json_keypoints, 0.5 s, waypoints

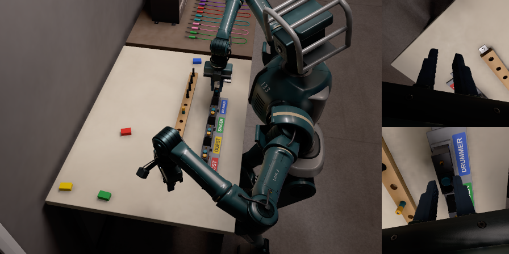R 300 -137 979, -1 0 -100, -100 0 1, 23. L 382 409 1055, 1 0 -100, 58 -82 1, 23. Base. Camera 217 989 1995, 11 -65 -75, -98 -18 1
{"right": {"points": [301.0, -136.5, 1098.7, 321.3, -136.8, 978.5, 278.7, -137.0, 978.9]}, "left": {"points": [380.2, 409.6, 1175.2, 394.1, 392.0, 1055.5, 369.6, 426.8, 1055.0]}, "base": [0.0, 0.0, 0.000]}

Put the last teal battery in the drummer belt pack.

{"right": {"points": [396.8, -80.5, 1086.2, 420.6, -80.9, 966.0, 371.0, -81.1, 966.4]}, "left": {"points": [380.2, 409.7, 1175.2, 394.2, 392.1, 1055.4, 369.6, 426.8, 1055.0]}}
